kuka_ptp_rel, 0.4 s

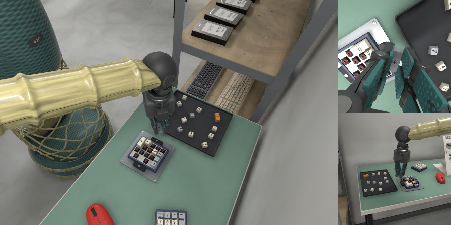R joints 113 34 63 101 107 74 -67, 750 -103 94, 0 0 -100, 80 60 0, 14. Torso joints 541. Camera 905 -425 658, -21 55 -81, 92 39 3

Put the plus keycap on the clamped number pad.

PTP_REL {A1 -0.75, A2 6.65, A3 0.51, A4 1.32, A5 -2.47, A6 1.92, A7 -31.30}
GRIP(0.0)
